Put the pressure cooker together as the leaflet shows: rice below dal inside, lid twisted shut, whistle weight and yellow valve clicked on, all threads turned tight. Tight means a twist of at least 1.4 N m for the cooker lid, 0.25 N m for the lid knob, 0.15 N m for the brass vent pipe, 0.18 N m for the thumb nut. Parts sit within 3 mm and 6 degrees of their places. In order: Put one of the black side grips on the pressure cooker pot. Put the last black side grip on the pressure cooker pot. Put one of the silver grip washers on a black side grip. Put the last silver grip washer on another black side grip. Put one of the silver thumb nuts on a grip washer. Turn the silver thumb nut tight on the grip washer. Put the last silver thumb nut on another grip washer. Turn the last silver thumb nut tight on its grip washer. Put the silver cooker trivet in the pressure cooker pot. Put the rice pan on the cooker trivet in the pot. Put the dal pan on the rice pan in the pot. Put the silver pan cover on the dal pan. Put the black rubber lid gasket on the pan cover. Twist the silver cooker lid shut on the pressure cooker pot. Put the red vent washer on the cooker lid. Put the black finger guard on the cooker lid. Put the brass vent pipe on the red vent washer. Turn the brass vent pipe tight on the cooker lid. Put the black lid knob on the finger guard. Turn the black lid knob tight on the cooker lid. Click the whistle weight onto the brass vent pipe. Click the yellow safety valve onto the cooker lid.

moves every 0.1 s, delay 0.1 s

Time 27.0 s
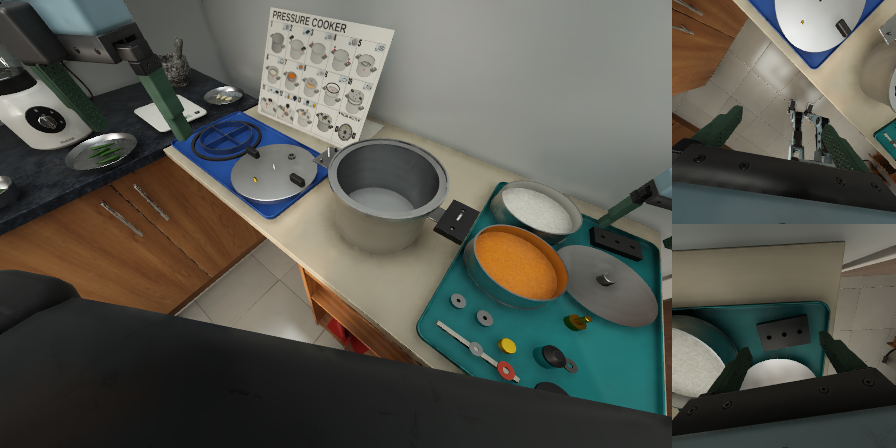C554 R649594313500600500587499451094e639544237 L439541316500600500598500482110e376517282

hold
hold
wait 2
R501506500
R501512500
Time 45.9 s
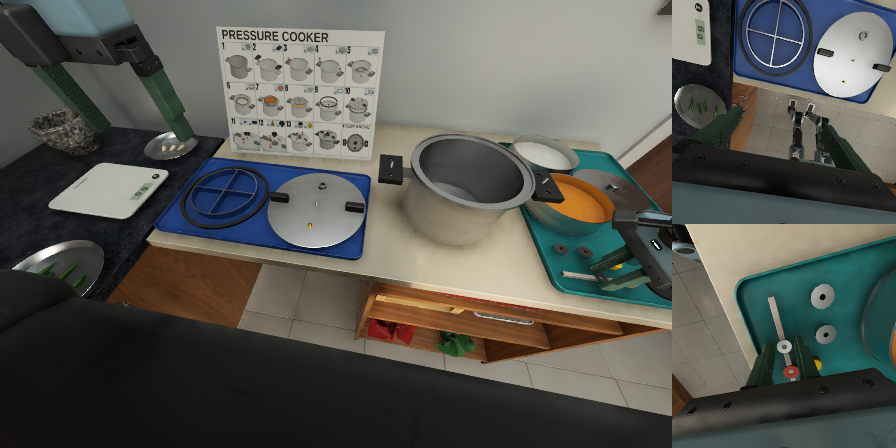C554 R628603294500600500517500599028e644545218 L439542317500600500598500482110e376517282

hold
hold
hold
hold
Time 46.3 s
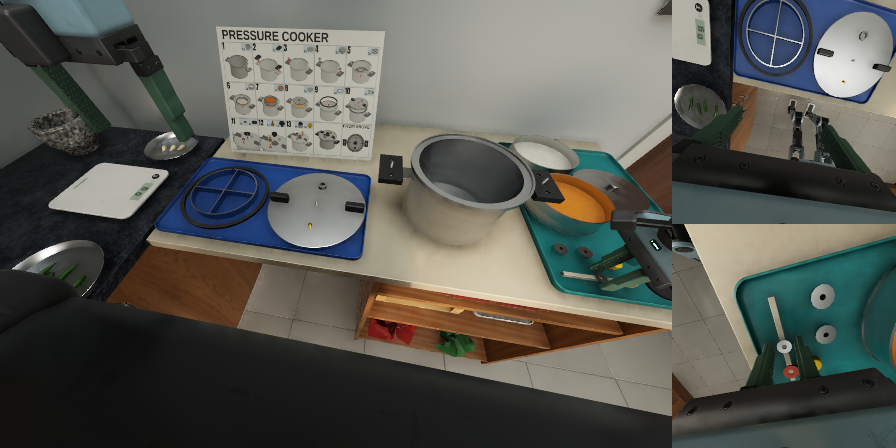C554 R628604294501600500517500599028e644545218 L439542317500600500598500482110e376517282

hold
hold
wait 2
R500493500
R499485502
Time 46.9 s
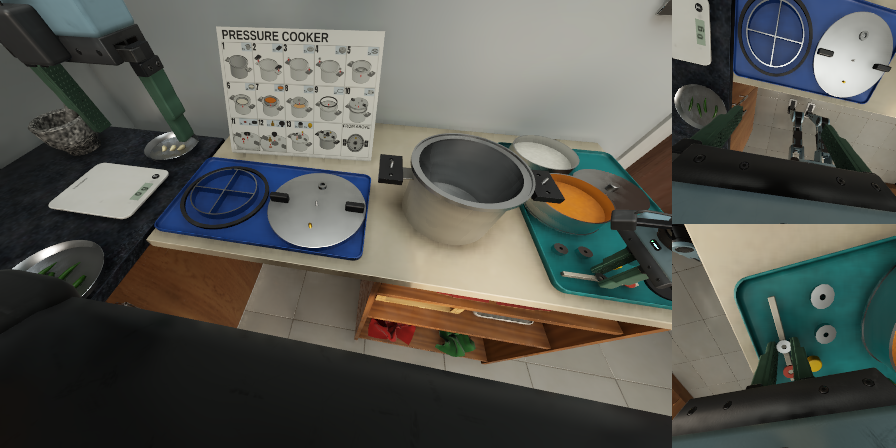C554 R628603294501600500517500599019e644545218 L439542317500600500598500482110e376517282

R495473508
R490464516e498490518
R484461528
R479461537
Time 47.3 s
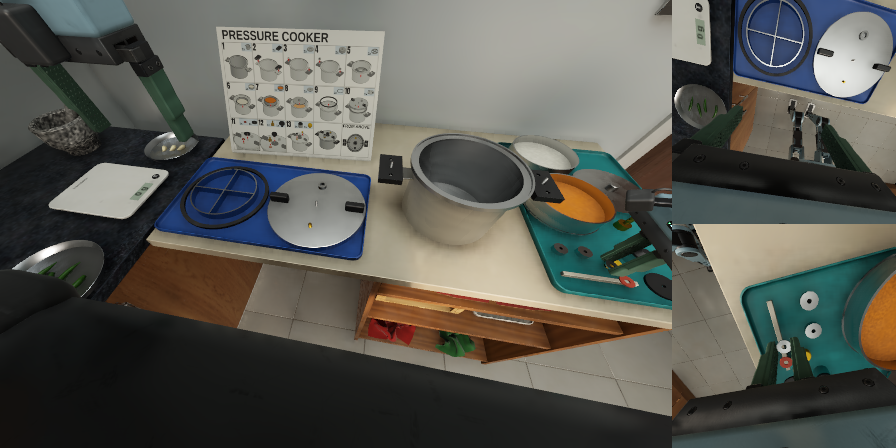C554 R626593297500600500517500599019e643543222 L439542317500600500598500482110e376517282

R475462541
R475463542
R475467542
R475472543
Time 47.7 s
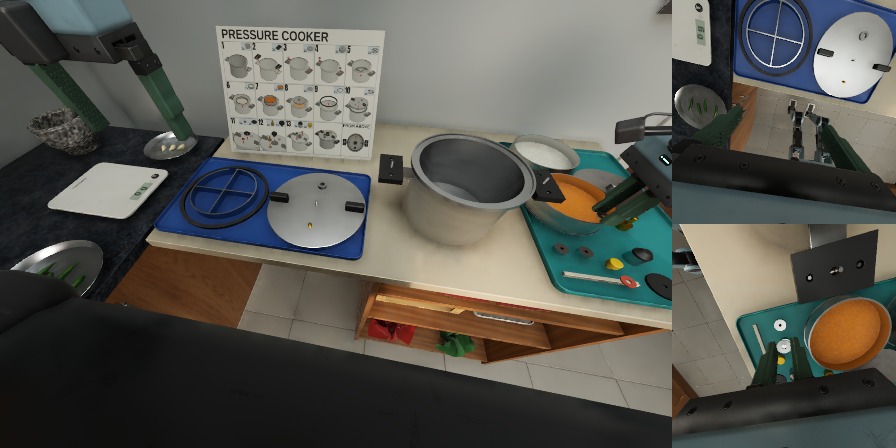C554 R616576314500600500516500599019e637538242 L439541316500600500598500482110e376517282

R478482537
R483491529
R489497519
R494499510
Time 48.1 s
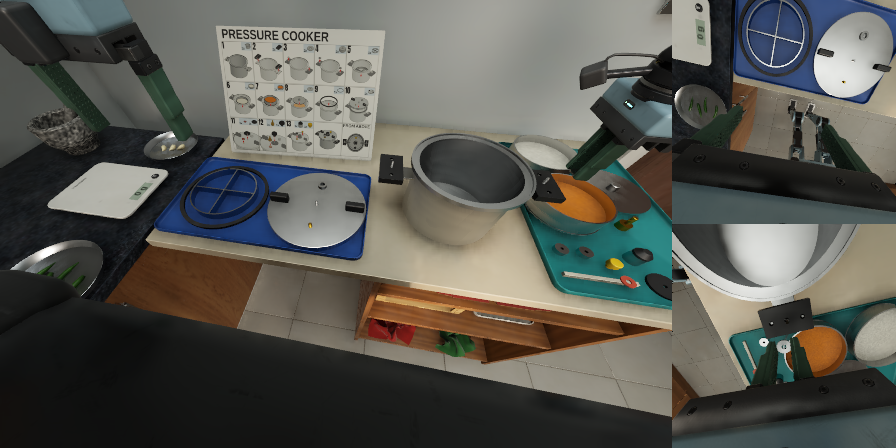C554 R607567329500600500516500599019e627533258 L439542316500600500598500482110e376517282

R497499505
hold
R500500501
hold
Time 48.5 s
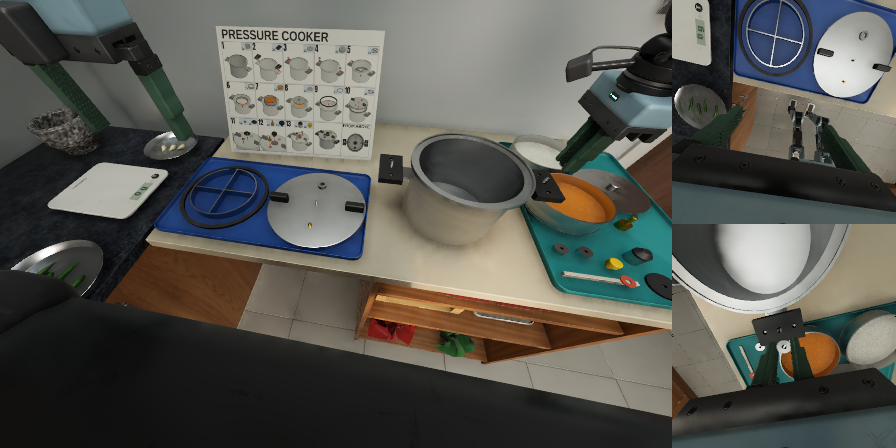C554 R605567332500600500516500599019e625533261 L439541316500600500598500482110e376517282

hold
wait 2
R496506499
R493512498
R493514498
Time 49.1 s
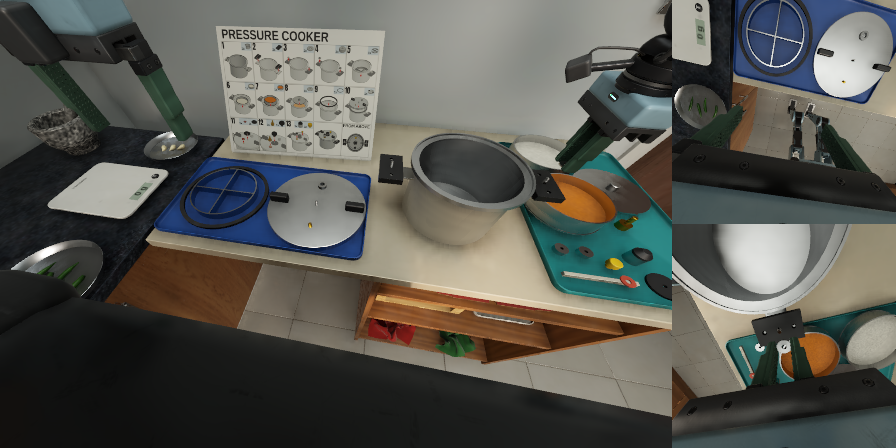C554 R604568332500600500516500599019e625533261 L439541316500600500598500482110e376517282

R495513498500500501500
R497511499
R499508500
R500505500
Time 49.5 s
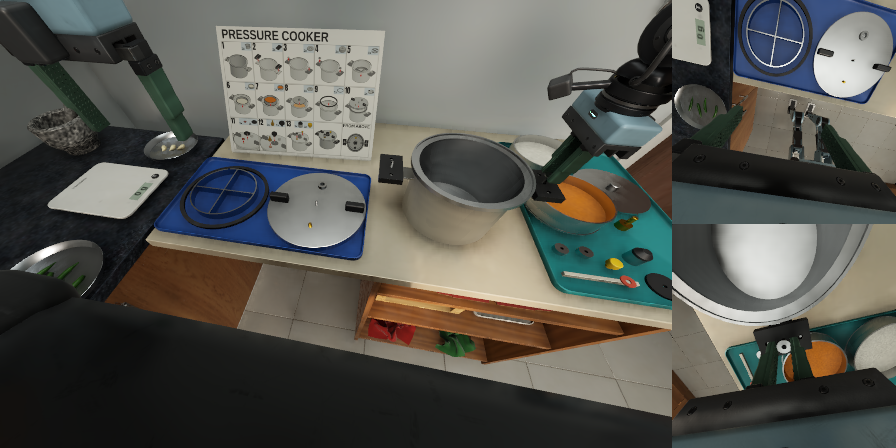C554 R602573332500600500516500599019e626536260 L439541316500600500598500482110e376517282

R500503500
hold
hold
R500503500
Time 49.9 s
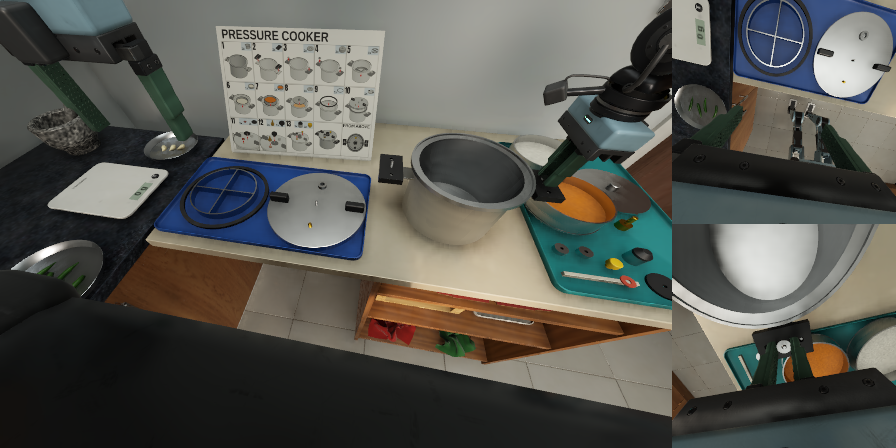C554 R602575332500600500516500599019e626537260 L439541316500600500598500482110e376517282

R500506500
R500505500
R500503500500500500510
R500501500500500500508
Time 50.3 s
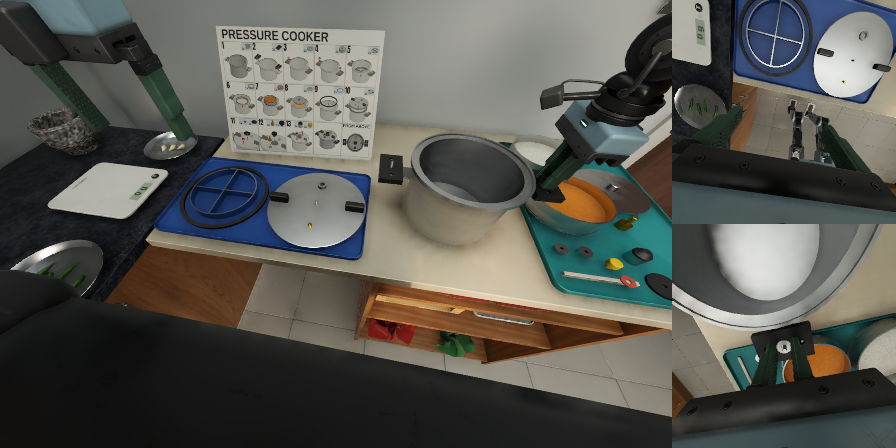C554 R602577332500600500516500599019e626538260 L439541316500600500598500482110e376517282

hold
hold
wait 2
R500494500
R500486500
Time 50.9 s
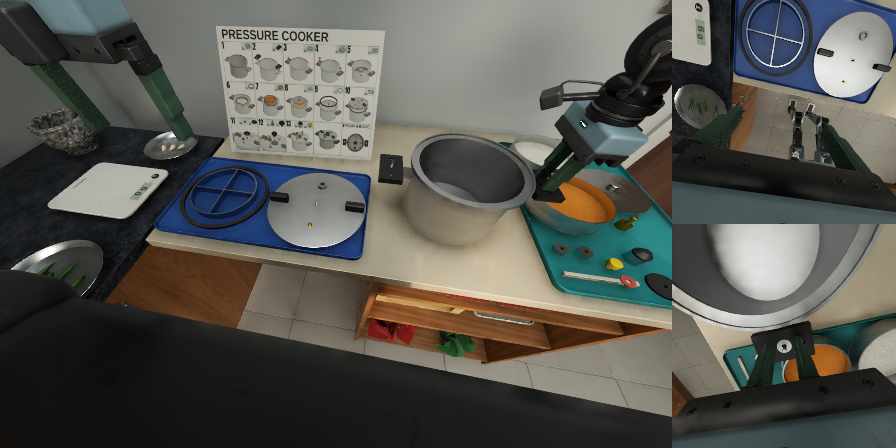C554 R602577332500600500516500599027e626538260 L439541316500600500598500482110e376517282

R502479499e499487499
R507478497
R518487493500499500500
R529502488500497500500
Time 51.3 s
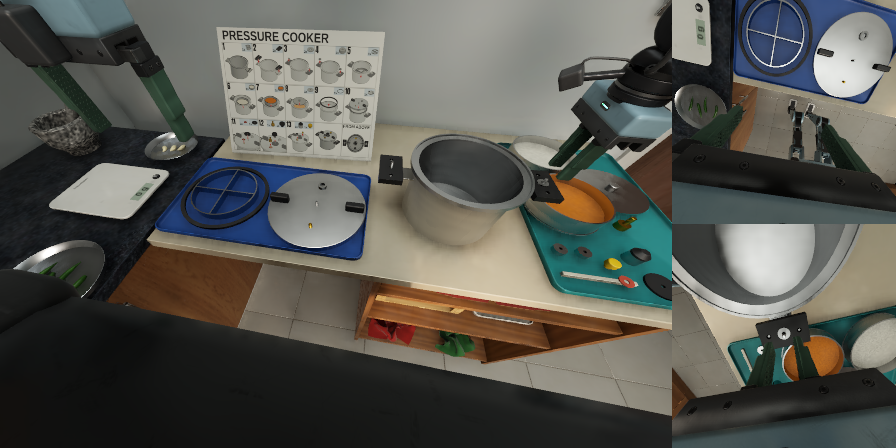C554 R604569331500600500516500599027e626534260 L439542317500600500598500482110e376517282

R542514483500496500500
R549521480500496500500
R552524479499496499500
R552525478499496499500
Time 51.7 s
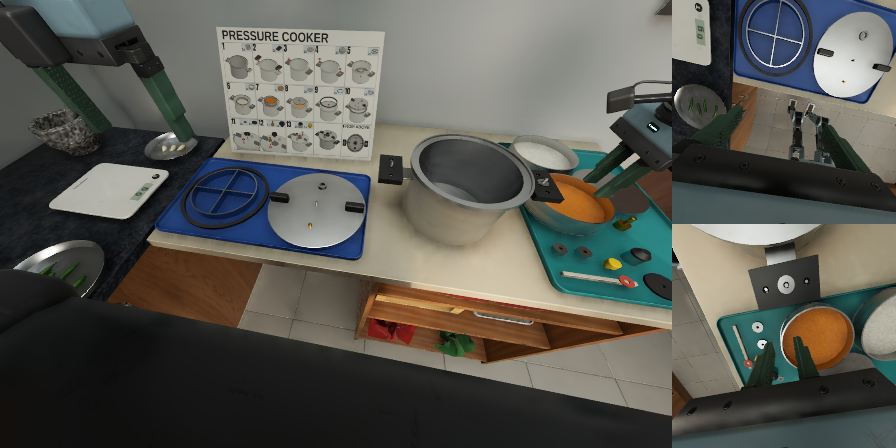C554 R622575324499600500511500599027e633537251 L439542317500600500598500482110e376517282

R552525479500496500500
R552524479500496500500
R551524479500495499500
R548523480500495499500
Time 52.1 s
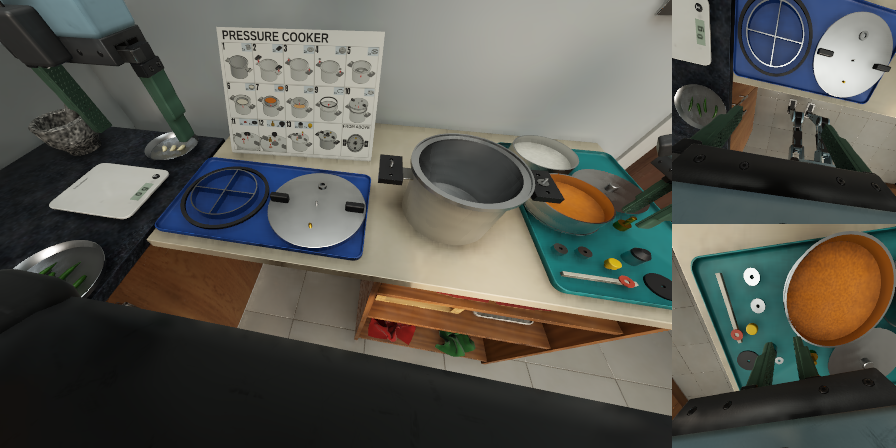C554 R644586314500600500504500600027e638541240 L439542317500600500598500482110e376517282

R540519484500497500500
R529515488500498500500
R518510492
R509507496500499499500
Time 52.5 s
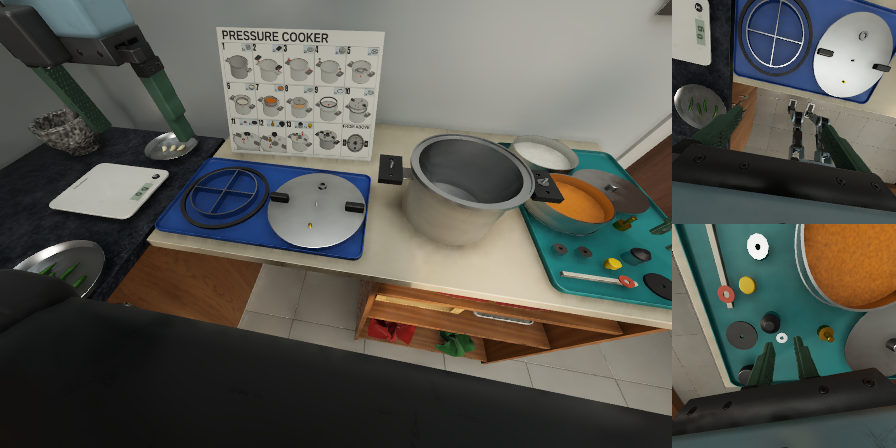C554 R660594308500600500500500600027e640544234 L439542317500600500598500482110e376517282

R504504499
hold
hold
R500500500
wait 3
R499506500
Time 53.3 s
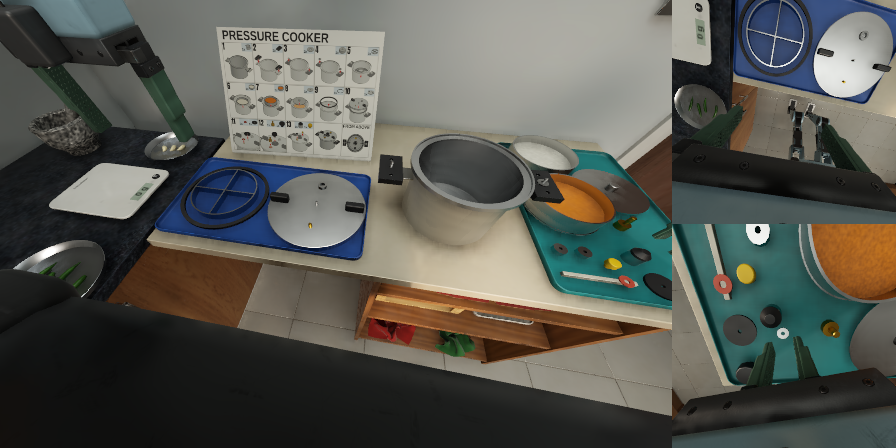C554 R662595307500600500499500600027e641544233 L439542317500600500598500482110e376517282

R499512499
R499519499
R499522499
R499518499
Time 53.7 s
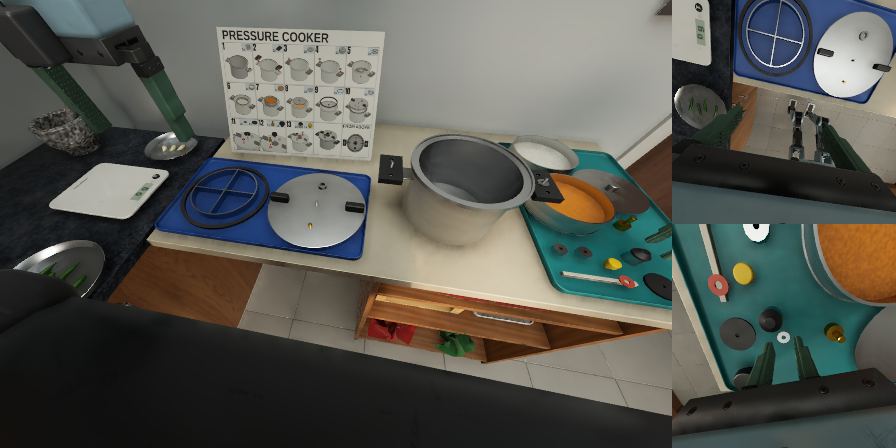C554 R661600307500600500499500600027e641546233 L439542317500600500598500482110e376517282

R500511500e500499499
R500505500
R500502500
hold
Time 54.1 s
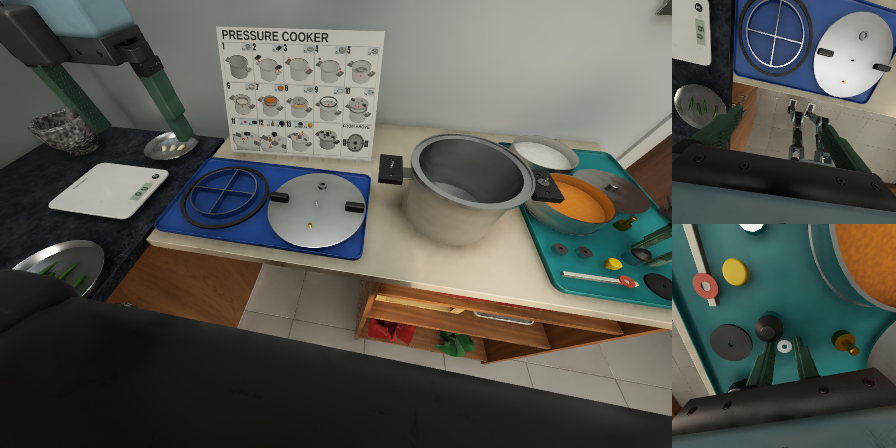C554 R661605307500600500499500600027e641546233 L439542317500600500598500482110e376517282

hold
R500501500500500501473
hold
R500501500500500500500
hold
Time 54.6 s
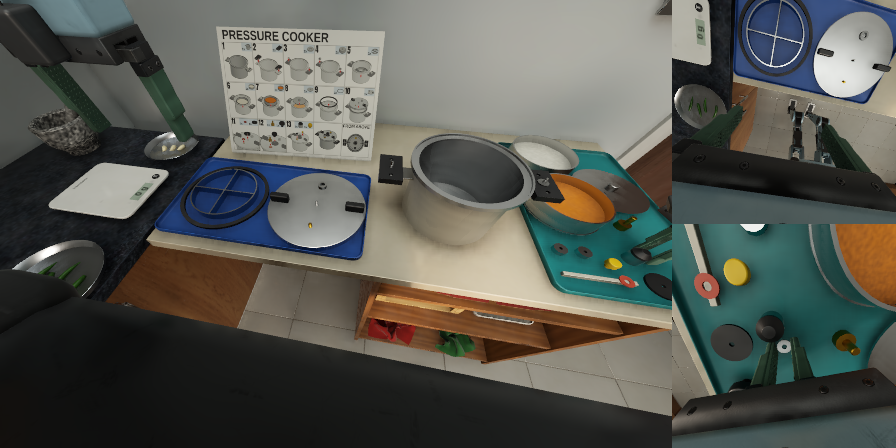C554 R661605307499600500499500600018e641546233 L439542317500600500598500482110e376517282

hold
hold
R500494500
R500485501
R498472501
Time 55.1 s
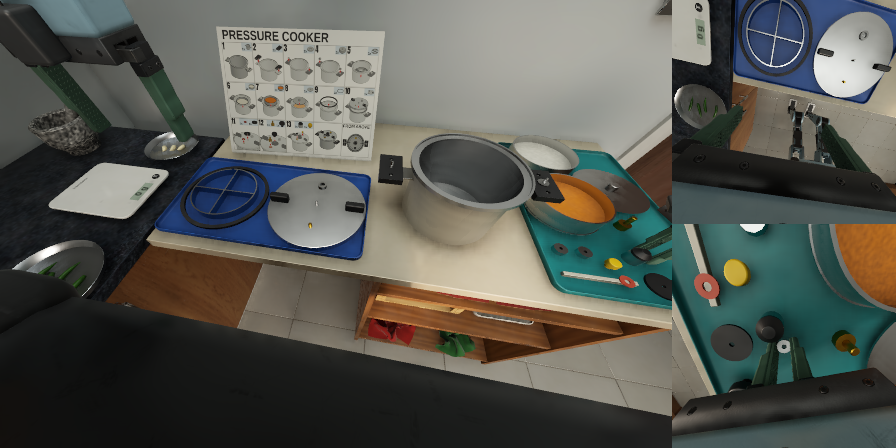C554 R661604307500600500499500600017e641546233 L439542317500600500598500482110e376517282

R492463502
R478463506
R464469511
R452474514
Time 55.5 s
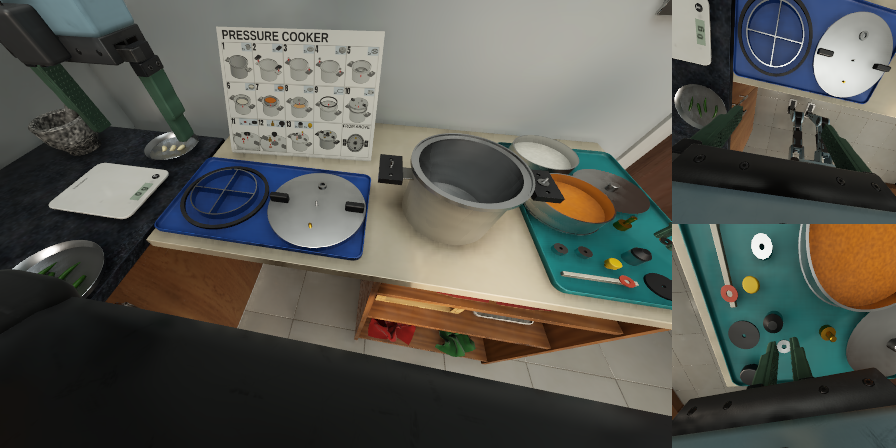C554 R657591308500600500499500600017e641543233 L439542317500600500598500482110e376517282

R447477515
R445477516
R443477516e491490523
R443477516e489487524
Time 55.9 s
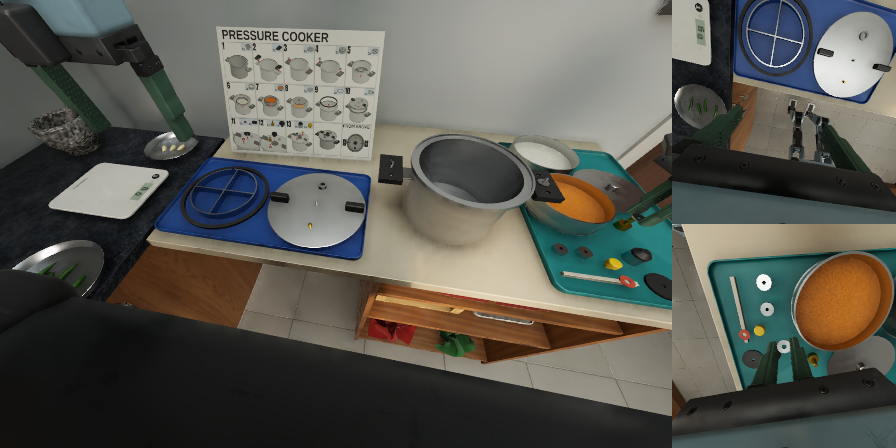C554 R635580314500600500499500600017e639540239 L439542317500600500598500482110e376517282

R444477516
R445478516
R447481515500500501500
R450486514
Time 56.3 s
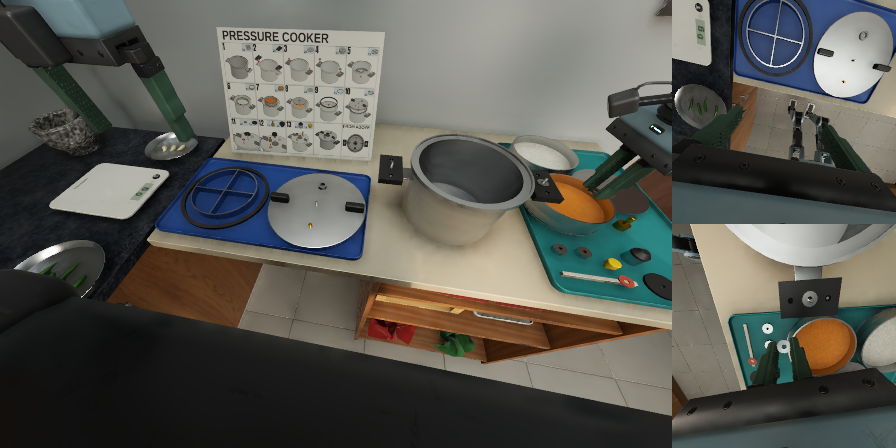C554 R611571321500600499499501600017e633535250 L439542317500600500598500482110e376517282

R452492514
R448497515
R444499516
R441501517e470493530
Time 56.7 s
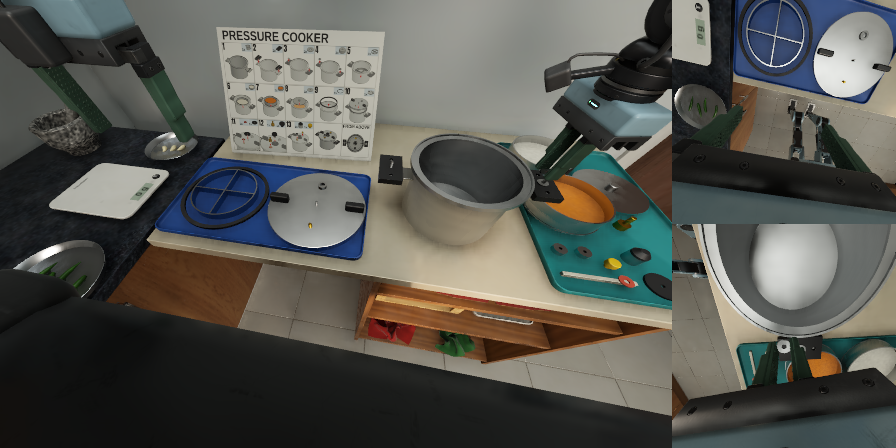C554 R589566327500600499499501600017e624533263 L439542317500600500598500482110e376517282

R440501517
R440500517501500501500
R440500517
R441500517
